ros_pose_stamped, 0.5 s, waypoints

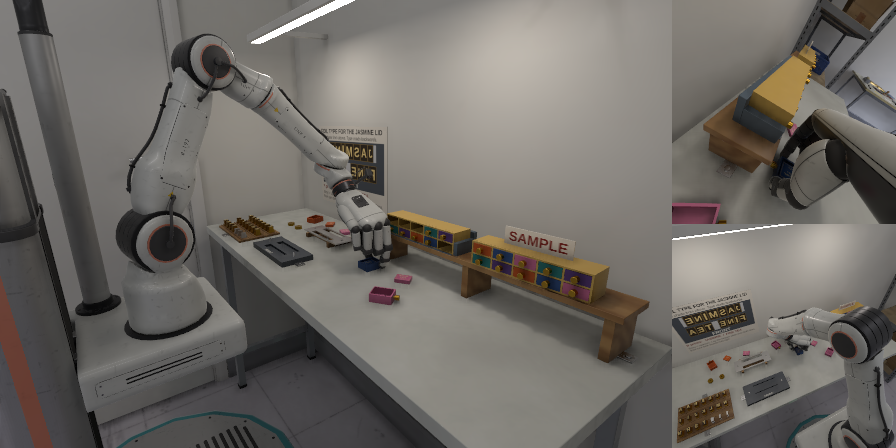R 581 -47 23, 10 -1 -99, -5 -100 0, 18, tips 21 39 176, 22 96 178, 9 61 98, -14 57 88, -30 57 79. Base. Camera -42 -792 405, 53 80 -28, 82 -57 -4
pose: {position: {x: 0.5810, y: -0.0474, z: 0.0231}, orientation: {x: 0.998, y: -0.027, z: 0.053, w: 0.004}}
gripper: {position: 0.0178}
thumb: {thumb_x: 0.0214, thumb_y: 0.0393, thumb_z: 0.1763}
index: {index_x: 0.0221, index_y: 0.0955, index_z: 0.1778}
middle: {middle_x: 0.0092, middle_y: 0.0613, middle_z: 0.0984}
ring: {ring_x: -0.0138, ring_y: 0.0569, ring_z: 0.0879}
little: {little_x: -0.0298, little_y: 0.0567, little_z: 0.0790}
base: {forward: 0.0000, left: 0.0000, turn_left: 0.000}

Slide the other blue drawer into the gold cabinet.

pose: {position: {x: 0.5805, y: -0.0473, z: 0.0368}, orientation: {x: 0.998, y: -0.014, z: 0.054, w: -0.001}}
gripper: {position: 0.0027}
thumb: {thumb_x: 0.0225, thumb_y: 0.0548, thumb_z: 0.1728}
index: {index_x: 0.0241, index_y: 0.0795, index_z: 0.1738}
middle: {middle_x: 0.0092, middle_y: 0.0622, middle_z: 0.0905}
ring: {ring_x: -0.0146, ring_y: 0.0585, ring_z: 0.0803}
little: {little_x: -0.0302, little_y: 0.0588, little_z: 0.0731}
